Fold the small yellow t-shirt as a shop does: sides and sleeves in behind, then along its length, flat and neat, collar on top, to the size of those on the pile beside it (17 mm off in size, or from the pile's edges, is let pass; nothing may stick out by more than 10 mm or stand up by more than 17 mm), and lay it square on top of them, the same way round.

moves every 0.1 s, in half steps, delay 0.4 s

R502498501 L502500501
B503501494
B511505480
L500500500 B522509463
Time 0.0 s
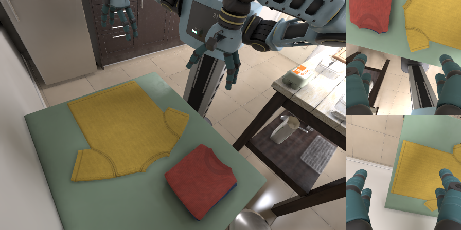C549 R459575416500600500580500441112t519434631i519566631m481566631r481434631e445533490 L537568354500600500419500559112t519566631i519434631m481434631r481566631e612527362

B530512449
B534514441
B534514441
B530512449
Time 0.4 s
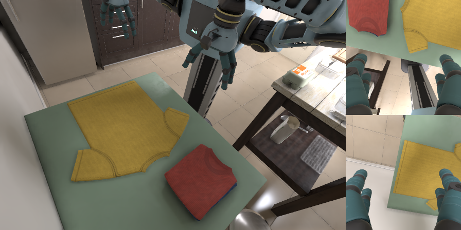C549 R455574418500600500577500436112t519434631i519566631m481566631r481434631e446533492 L530568352500600500423500564112t519566631i519434631m481434631r481566631e604527355

B522509462
B512505480
hold
R506498505
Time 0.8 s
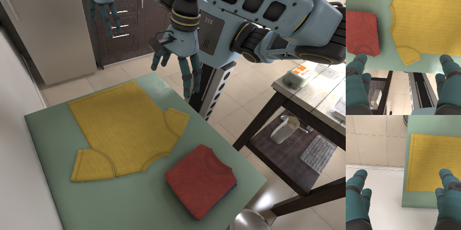C549 R442575422500600500564500423112t519434631i519566631m481566631r481434631e447533497 L503568342500600500436500577112t519566631i519434631m481434631r481566631e580527335

hold
hold
hold
hold
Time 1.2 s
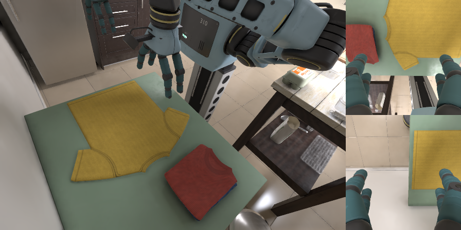C549 R441574424500600500562500422112t519434631i519566631m481566631r481434631e447533499 L501568343500600500438500578112t519566631i519434631m481434631r481566631e575527331

hold
hold
R507508501500494500500t500507500i500493500m500493500r500507500 L508508507500490500500t500493500i500507500m500507500r500493500
R508518499500486500500t500512500i500488500m500488500r500512500 L509520511500482500500t500488500i500512500m500512500r500488500
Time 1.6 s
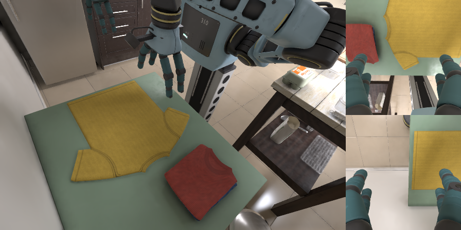C549 R441575423500600500562500422112t519434631i519566631m481566631r481434631e447533498 L500568342500600500438500578112t519566631i519434631m481434631r481566631e574527331

R513526498500480500500t500511500i500489500m500489500r500511500 L511528515500474500500t500488500i500512500m500512500r500488500
R514528499500478500500t500511499i500489499m500489499r500511499 L512532516500470500500t500489500i500511500m500511500r500489500
R516528500500476500500t500511500i500489500m500489500r500511500 L515534519500468500500t500489500i500511500m500511500r500489500
R517530499500476500500t500511500i500489500m500489500r500511500 L515536519500466500500t500489500i500511500m500511500r500489500
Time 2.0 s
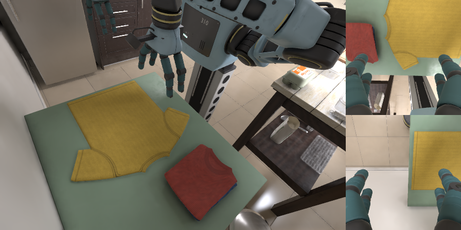C549 R441576423500600500565500424103t519441632i519560632m481560632r481440632e447534498 L501569343500600500434500575104t519560631i519440631m481440631r481560631e575528331

R517532499500474500500t500512500i500488500m500488500r500512500 L517536520500466500500t500489500i500511500m500511500r500489500
R517534499500472500500t500512500i500489500m500489500r500511500 L517538520500464500500t500489500i500511500m500511500r500489500
R518536500500472500500t500512500i500489500m500489500r500511500 L518540521500462500500t500489500i500511500m500511500r500489500
R520538499500470500500t500512500i500488500m500488500r500512500 L518542521500460500500t500488500i500511500m500511500r500489500
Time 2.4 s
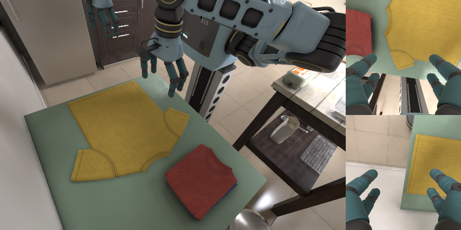C549 R444581423500600500574500433076t519455631i519547631m481547631r481453631e446536499 L503575346500600500421500562076t519545631i519453631m481453631r481547631e577529330

R520540499500470500500t500505500i500489500m500489500r500511500 L518542521502460501500t500495500i500512500m500512500r500488500e511502499
R521540497498468499500t500505500i500495500m500495500r500505500 L520544523502458501500t500494500i500505500m500505500r500495500
R520540499500468500500t500501500 L519546524500456500500i500505500m500505500r500494500
R520542499499468502500t500508499i500491498m500491498r500509498 L520546526500456500500t500492498i500509498m500509498r500491498
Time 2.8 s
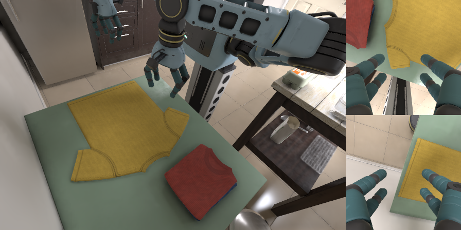C549 R446588422500600501585500447049t519469631i519534631m481534631r481466631e445538498 L505582350500600500410500543050t519532631i519465632m481465632r481535631e579530329

R521544500500466500500t500501500i500498500m500498500r500502500 L520548526500456500500t500499499i500502499m500502499r500498499
R523544499500466500500i500498500m500498500r500502500 L520548526500454500500t500501500i500501500m500501500r500499500
R523544499500466500500 L520550526500454500500r500502501
R521544497498466499500i500501500m500501500r500499500e495508493 L520550526500454500500
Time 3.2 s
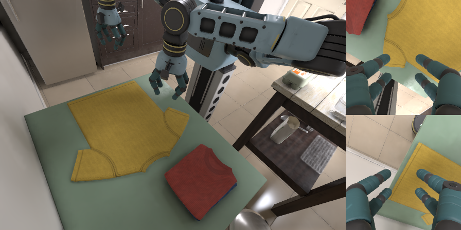C549 R449595422500600501593500464037t519474631i519528631m481528631r481472631e444541498 L508590353500600500402500518036t519525631i519473631m481473631r481526631e581530329

R521544497498464499500 L520550526500454500500
R521542497500464500500 L522548527500454500500e494498500
R523544499499466502500 L520548526500454500500e494498500
R523544499499466502500 L520548526502454501500
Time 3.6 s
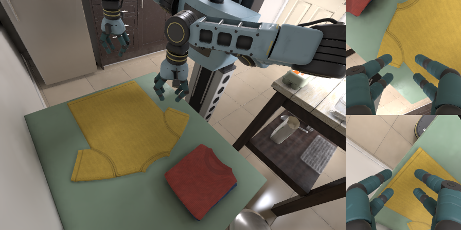C549 R453603421500600501599500483035t519474631i519526631m481526631r481474631e443543497 L511599358500600500400500491035t519526631i519474631m481474631r481526631e581532329

R523544499500466500500 L521548524502454501500e491512495
R520542499500466500500 L521548524500454500500e488520489
R520542499500466500500 L520546526500454500500e485522490
R520540499498468499500 L519546524500456500500e484526488
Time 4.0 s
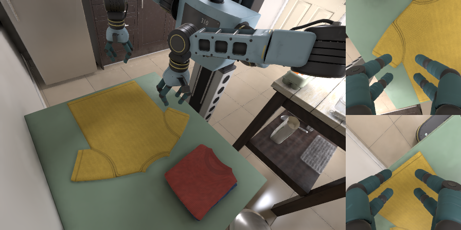C549 R456610421500600500600500504036t519474631i519526631m481526631r481474631e442545495 L514608362500600500407500464036t519526631i519474631m481474631r481526632e580532329

R520540499498470499500 L519544524500458500500e485530487
R520538499500470500500 L519544524500460500500
R520538499500470500500 L518542521500460500500
R518536497499470502500 L518542521500462500500
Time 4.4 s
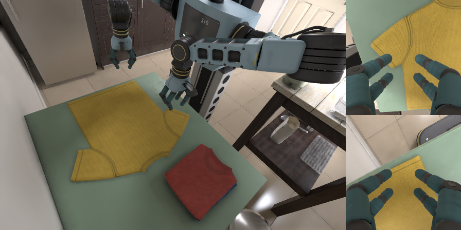C549 R460619420500600500596500527036t519474631i519526631m481526631r481474631e441547493 L518617367500600500422500438036t519526631i519474631m481474631r481526632e578535327

R517534499499472502500 L517538520502462501500e486520495
R517534499500474500500 L517538520500464500500e484532491
R517532499500476500500 L515536519500466500500
R517530499498476499500 L514534518500468500500
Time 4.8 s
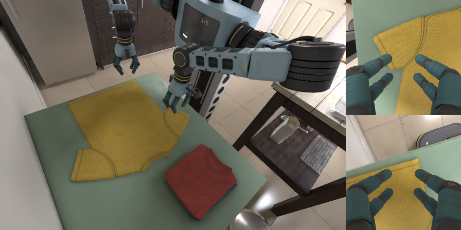C549 R463625420500600500590500543036t519474631i519526631m481526631r481474631e440549490 L521625370500600500438500421036t519526631i519474631m481474631r481526632e575538326

R514528499498478499500 L512532516500470503500
R513524501500480500500 L512528516499474502500
R510518501 L508518512500482500500
L505508507
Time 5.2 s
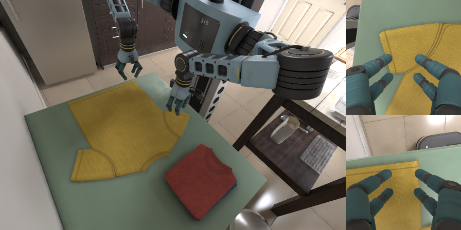C549 R466631419500600500583500556036t519474631i519526631m481526631r481474631e439551487 L523631373500600500456500410036t519526631i519474631m481474631r481526632e572543324

hold
hold
hold
hold
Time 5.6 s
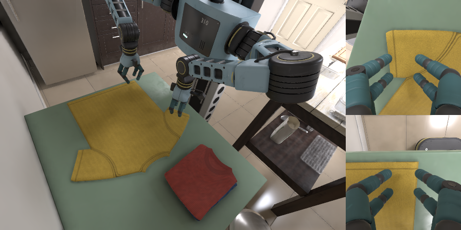C549 R467634419500600500578500562036t519474631i519526631m481526631r481474631e439553485 L524634375500600500465500406036t519526631i519474631m481474631r481526632e570545324

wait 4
R502500501 L503502503
R502506501 L503506503e500512497
R502510501500498500500 L502510504e500518494
R502512501 L500512503e495520496
R502514501 L500514503e497518495
R503514503 L503514503e494518498
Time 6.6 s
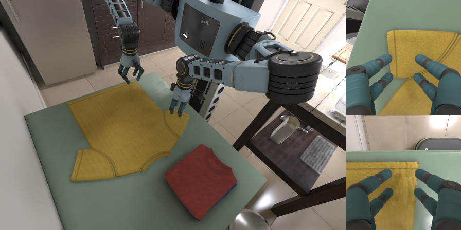C549 R467634419500600500579500562036t519474631i519526631m481526631r481474631e439553485 L525634375500600500465500406036t519526631i519474631m481474631r481526632e570545324

R503514503 L503514503
R503512503 L502514504
R502512501 L502514504
R503514503 L502514504
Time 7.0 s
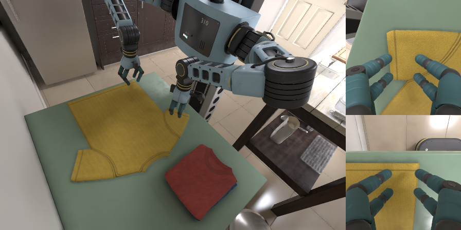C549 R467637419500600500578500563036t519474631i519526631m481526631r481474631e439554485 L524637375500600500465500406036t519526631i519474631m481474631r481526632e569549323

R503514503 L503512503
R503514503 L503512503
L503510503
R502504501
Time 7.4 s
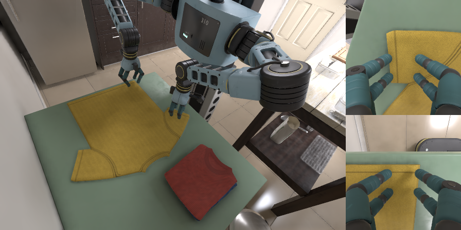C549 R467639419500600500578500563036t519474631i519526631m481526631r481474631e439555484 L525639376500600500465500406036t519526631i519474631m481474631r481526632e568550323

hold
hold
hold
hold
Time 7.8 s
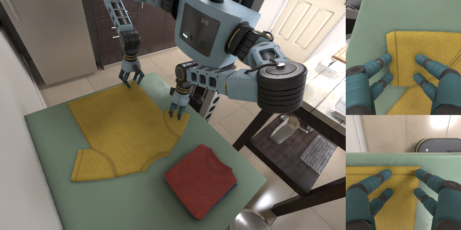C549 R467641420500600500578500563036t519474631i519526631m481526631r481474631e438556484 L525641376500600500465500406036t519526631i519474631m481474631r481526632e567551323

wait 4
R502500501 L502502501
R502504501 L502504501
L502504501
R502506501 L502504501
R502506501 L502504501
R502506501 L502506501500498500500
R502506501 L502506501
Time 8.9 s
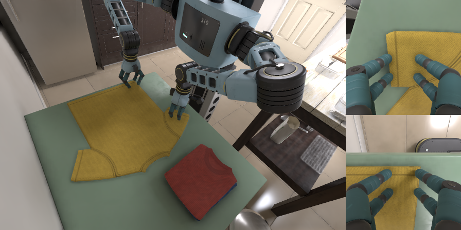C549 R467642420500600500578500563036t519474631i519526631m481526631r481474631e438556484 L525642376500600500465500406036t519526631i519474631m481474631r481526632e567552323

hold
hold
L502502501
R502504501 Lr500500499
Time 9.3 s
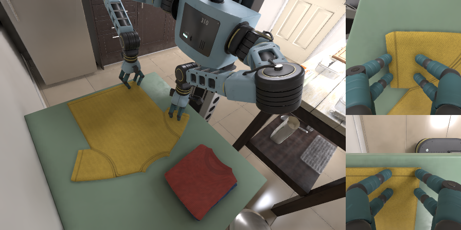C549 R467643420500600500578500563036t519474631i519526631m481526631r481474631e438557483 L525643376500600500466500406036t519526631i519474631m481474631r481526632e566552323

L502504501
hold
R502504501498500499500 Li500499500
Lm500499500
hold
Rt500499500 Li500499500
hold
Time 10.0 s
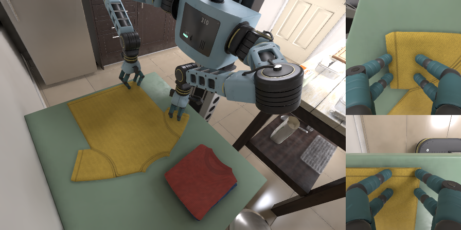C549 R467643420500600500578501563036t519474631i519526631m481526631r481474631e438557483 L525643376500600500466500406036t519526631i519474631m481474631r481526631e566552323

Lr500500501
Lm500499500
hold
Lt500499500
Rt500504500i500495500m500495500r500505500 Lt500495500i500504500m500505500r500495500
R500504500 L500504497
R497504497t500504500m500495500 Lt500495500i500505500r500495500
R497504497t500504500i500495500m500495500r500505500 L500504494t500495500i500505500m500505500r500495500
R495504496t500504500m500495500 L500504494t500495500m500505500r500495500
R495504496t500504500i500496500m500495500r500504500 L500502494t500495500i500504500r500495500
